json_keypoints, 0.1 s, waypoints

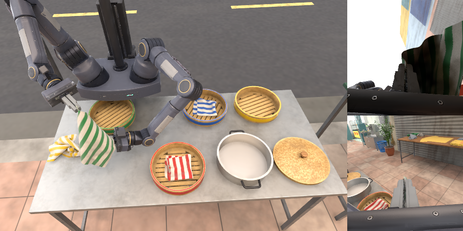R 524 -68 1192, 71 67 -20, 69 -73 0, 2. L 504 -54 953, 22 -92 31, 97 23 0, 2. Base. Camera 1113 254 1796, -65 3 -76, 7 100 -2
{"right": {"points": [438.9, -149.0, 1216.1, 516.8, -60.3, 1191.6, 532.2, -76.7, 1191.7]}, "left": {"points": [476.7, 56.5, 915.7, 514.3, -51.7, 953.0, 492.7, -56.9, 953.1]}, "base": [0.0, 0.0, 0.000]}

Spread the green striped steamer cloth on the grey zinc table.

{"right": {"points": [439.1, -148.6, 1215.6, 517.1, -60.0, 1191.2, 532.6, -76.5, 1191.2]}, "left": {"points": [477.3, 56.6, 916.9, 512.9, -52.5, 953.3, 493.5, -57.0, 953.2]}, "base": [-0.1, 0.1, 0.000]}
